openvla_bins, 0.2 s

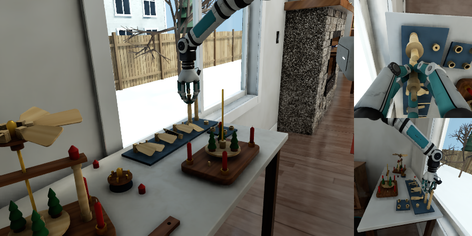R 59 -87 1190, 5 95 31, 4 31 -95, 15, tips 0 -14 147, 14 -4 148, 9 13 147, -9 13 147, -14 -4 148. Base. Camera 423, -5 -95 -31

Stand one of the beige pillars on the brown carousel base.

128 126 128 128 128 128 1 128 134 125 120 131 123 123 121 123 133 121 123 136 130 123 128 128 128
